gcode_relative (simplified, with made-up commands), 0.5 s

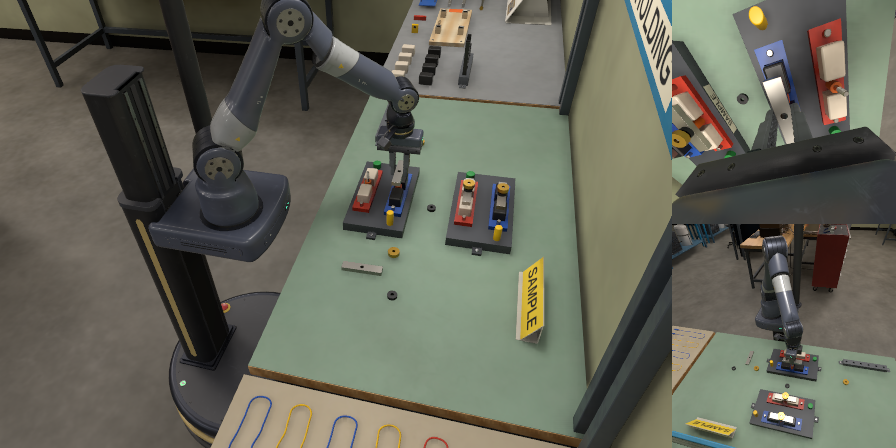R 457 220 953, 0 0 -100, -100 0 0, 22. Base. Camera 657 -912 1816, -24 70 -67, 96 27 -6

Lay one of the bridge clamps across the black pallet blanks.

G91 G1 X-0.4 Y0.0 Z-19.4 A0.0 B0.0 C0.0 S12.2
